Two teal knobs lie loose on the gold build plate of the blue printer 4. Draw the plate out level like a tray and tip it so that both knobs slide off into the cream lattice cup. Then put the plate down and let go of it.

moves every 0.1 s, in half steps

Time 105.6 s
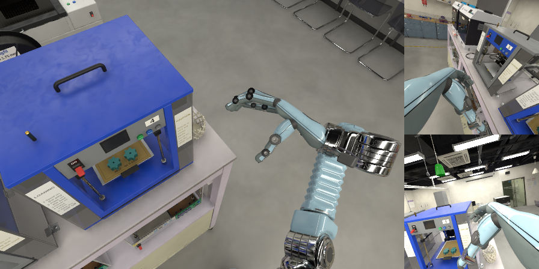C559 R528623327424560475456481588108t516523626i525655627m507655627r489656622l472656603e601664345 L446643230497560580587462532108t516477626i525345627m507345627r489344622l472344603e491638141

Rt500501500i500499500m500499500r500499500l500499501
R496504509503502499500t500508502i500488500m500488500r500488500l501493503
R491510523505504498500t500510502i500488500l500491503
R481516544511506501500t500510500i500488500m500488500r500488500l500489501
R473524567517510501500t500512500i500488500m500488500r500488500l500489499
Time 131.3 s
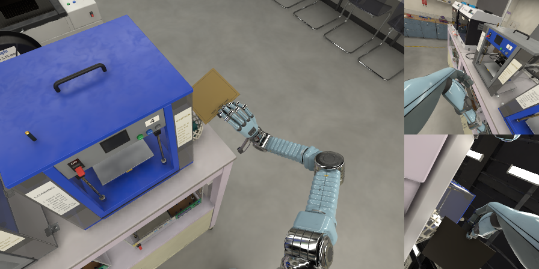C559 R524695393426482565480414453000t515582625i524599627m506598627r488597621l472598606e610699338 L446643230497561580587462532108t516477626i525345627m507345627r489344622l472344603e491637141

hold
hold
hold
hold
R513488495499500502500
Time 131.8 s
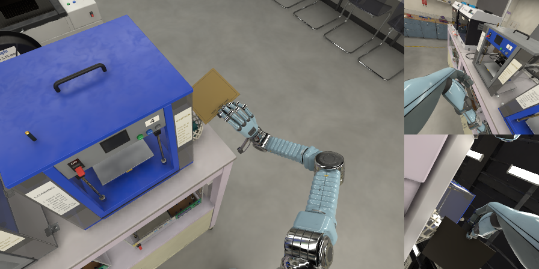C559 R524695393426482565481414453000t515582625i524599627m506598627r488597621l472598606e610699338 L446643230497561580587462532108t516477626i525345627m507345627r489344622l472344603e491637141

R532478489496500505500
R556478471490502511500
R573480453485504517500
R581486437484502519500
R578492429485500517500
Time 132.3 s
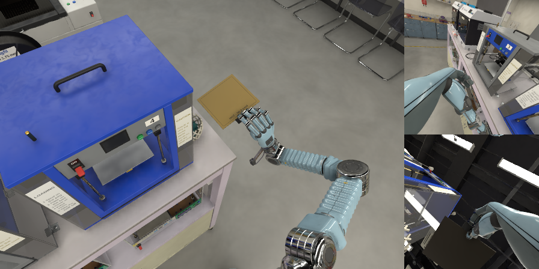C559 R542690382430482569490407466000t515582625i524599627m506598627r488597621l472598606e624694329 L446643230497561580587462532108t516477626i525345627m507345627r489344622l472344603e491637141

R575496427489500515500
R572498423495498511500e557494432
R566500418496496509500e557526403
R556500411496496509500e553558370
R533500403498496510500e536566369
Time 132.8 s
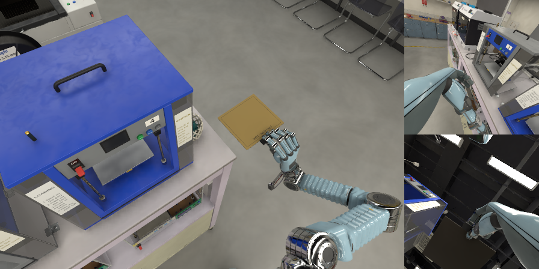C559 R560690359431481570499404473000t515582625i524599627m506598627r488597621l472598606e641698303 L446643230497561580587462532108t516477626i525345627m507345627r489344622l472344603e491637141

R504502398498496508500e517558384
R472502400497494505500e502544417
R449504407497494505500
R436504416499496506500
R426504423500496504500
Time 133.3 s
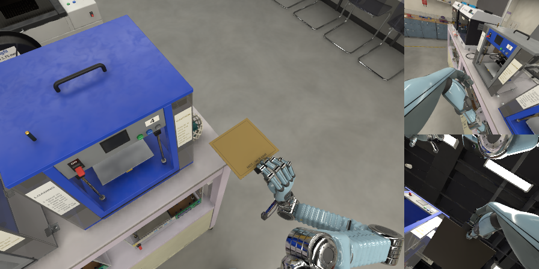C559 R549690334431479569505403476000t515582625i524599627m506598627r488597621l472598606e642710282 L446643230497561580587462532108t516477626i525345627m507345627r489344622l472344603e491637141

R421504425499496502500e473548505
R420504426499496502500e470548517
R417502427e461556517
R417502427502496501500e453560524
R418504426e444564515
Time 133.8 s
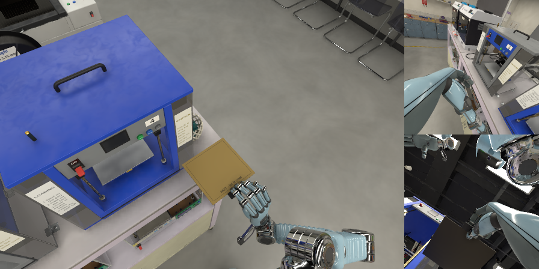C559 R528691314431479569507403478000t515582625i524599627m506598627r488597621l472598606e632725284 L446643230497561580587462532108t516477626i525345627m507345627r489344622l472344603e491638141

R415504426500498500500e434568513
R415504426e425568518
R416504425502498501500e417564520
R415504426503500499500e407560518
R415504428503500499500e399554521
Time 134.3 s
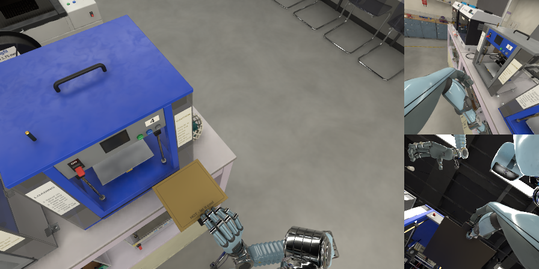C559 R506692295433480571508403479000t515582625i524599627m506598627r488597621l472598606e610744286 L446643230497561580587462532108t516477626i525345627m507345627r489344622l472344603e491637141

R412506434503500499500e391550515
R406506442503500499500e386544512
R401508466503500499500e388534507
R402510497503500499500
R414512537
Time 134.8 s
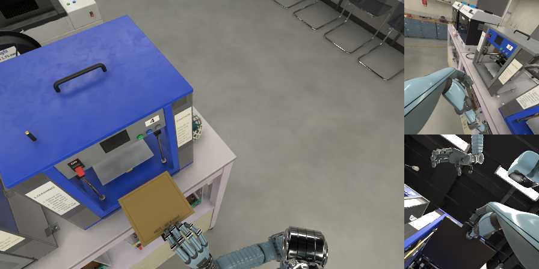C559 R480694288434479573507403479000t515582625i524599627m506598627r488597621l472598606e581755287 L446643230497560580587462532108t516477626i525345627m507345627r489344622l472344603e491638141

R428514568
R437518581
R439520582497500496500e458494533
R441516574487500490500e465498508
R447508565478500485500
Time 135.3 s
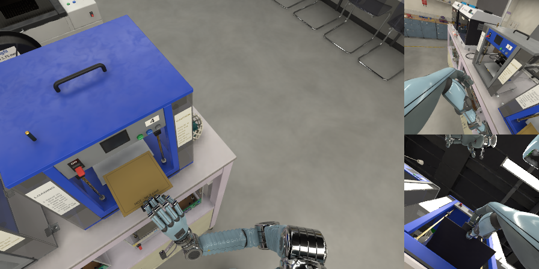C559 R464699310433487574503401485000t515582625i524599627m506598627r488597621l472598606e568754295 L446643230497561580587462532108t516477626i525345627m507345627r489344622l472344603e491638141

R456500555473502483500t500514494i498485493m500494497
R462496548472502480500e478506472
R462494546471500482500e475502488
R462492546473500483500e468498502
R464494543476500484500e466494510
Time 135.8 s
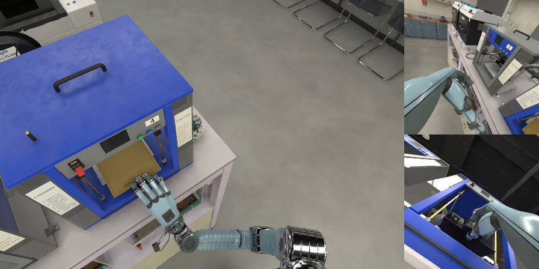C559 R453700324435518574486402512000t515581626i525597625m506597626r488596620l472598606e561754292 L446643230497560580587462532108t516477626i525345627m507345627r489344622l472344603e491638141

R467494537480500486500e467492513
R472496531484500488500e469494505
R476498526486500491500t501516493i498488495r501497500e473498496
R480498519490500493500e478498494
R487500514494500495500e485498495
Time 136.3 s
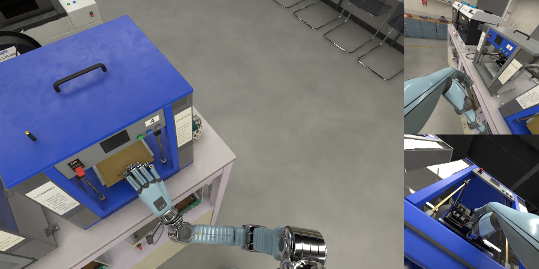C559 R447699331437532571479405524001t515580626i525597625m506598626r489597621l472598606e554753293 L446643230497560580587462532108t516477626i525345627m507345627r489344622l472344603e491637141

R493500506e490500498
Re496500498
hold
R499502502
R499502502496500498500t501512495i499491497m500496498r500498500
Rt500504498i500497499m500498499r500499500
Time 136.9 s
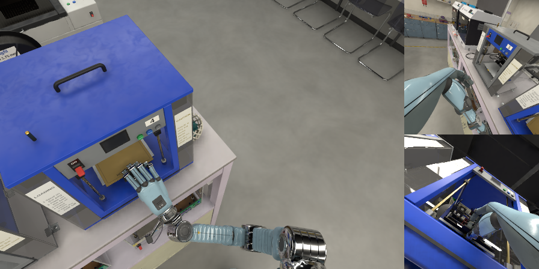C559 R447700332437533571478406525001t515580626i525597625m506598626r489597621l472598606e553753293 L446643230497560580587462532108t516477626i525345627m507345627r489344622l472344603e491638141

Rt500499500i500501500m500501500r500501500l500501500
Rt500498500i500503500m500503500r500503500l500504500
Rt500495500i500505500m500505500r500505500l500506500
Rt500489503i501513502m500512501r500515501l500513501
Rt501492500i500513502r500512501l500512500
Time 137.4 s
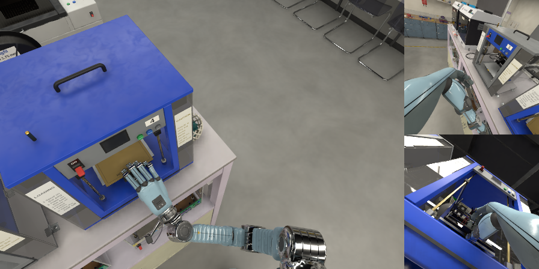C559 R447700332438534570478406526014t515574627i525604625m506604626r489604621l472605607e553753292 L446643230497561580587462532108t516477626i525345627m507345627r489344622l472344603e491638141

Rt501495500i499507502r500508501l500510499
Rt501500499
Rt500496499
Rt500498499i500499500
Rt501501498
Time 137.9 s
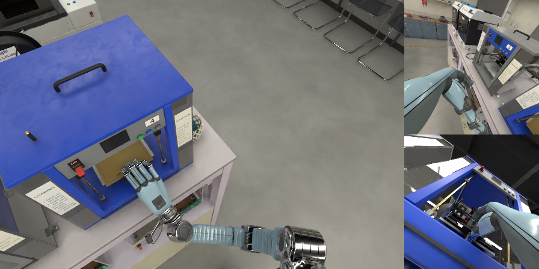C559 R447700332438534570478406526029t515566627i524611627m506611627r489612622l472615606e553753292 L446643230497560580587462532108t516477626i525345627m507345627r489344622l472344603e491638141

R501500498t501500499i500501500m500501500r500502500l500501500
R507498490e508498511
R517496479499498497500r500501500e515500511
R528496465497498496500e523504502
R539492450496498498500e527506491
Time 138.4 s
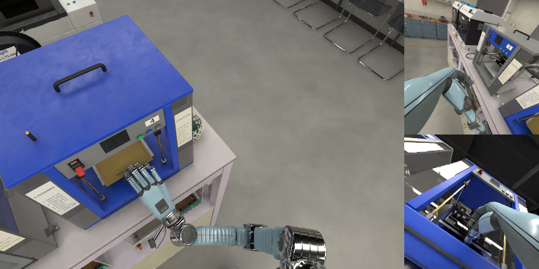C559 R450699327437536569476407526029t516567626i525612627m506612627r489613622l472616606e556753293 L446644230497561580587462532108t516477626i525345627m507345627r489344622l472344603e491638141

R543486443495498496500e524504496
R540482444494498495500t500494501i500506500m500506500r500505500l500506500e516504494
R539476446493498492500t500491501i500508500m500509500r500508500l500508500e504504487
R538468447491500491500m500507500l500507500e488500492
R535462450491500491500e473498496
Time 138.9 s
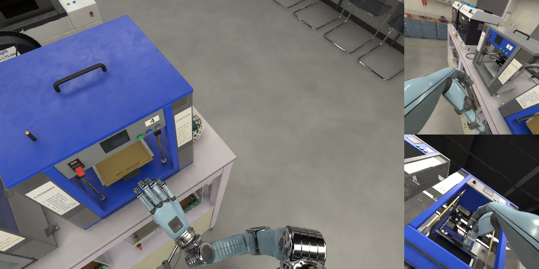C559 R462694312439544566470410532044t516559627i525619627m506620627r489620622l472623606e558754291 L446643230497561580587462532108t516477626i525345627m507345627r489344622l472344603e491637141

R531462457493500492500e461494499
R523468466494500495500e461494497
R515478478495500496500e467494500
R507488490e480496504
R503496499
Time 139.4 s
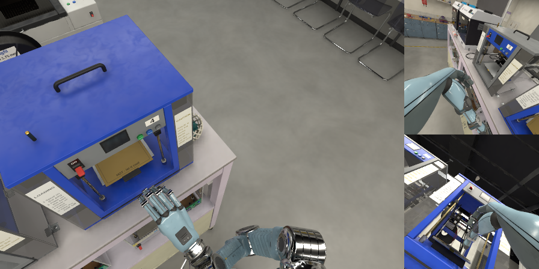C559 R467687304441550563466413536045t516558627i525620627m506620627r489621622l472624606e550753291 L446644230497560580587462532108t516477626i525345627m507345627r489344622l472344603e491638141

hold
hold
hold
hold
hold
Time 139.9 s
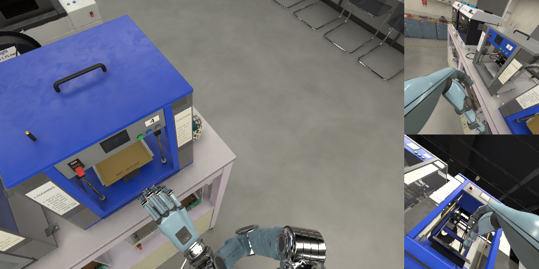C559 R467687304441550563466413536045t516558627i525620627m506620627r489621622l472624606e550753291 L446643230497560580587462532108t516477626i525345627m507345627r489344622l472344603e491638141

hold
hold
hold
hold
hold
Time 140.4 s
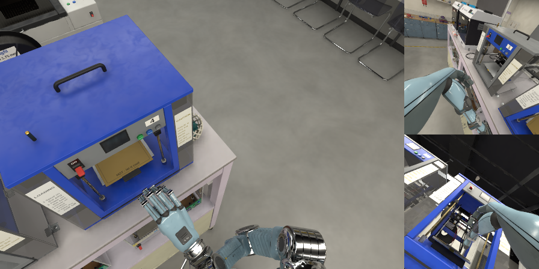C559 R467687304441550563466413536045t516558627i525620627m506620627r489621622l472624606e550753291 L446643230497560580587462532108t516477626i525345627m507345627r489344622l472344603e491638141

done
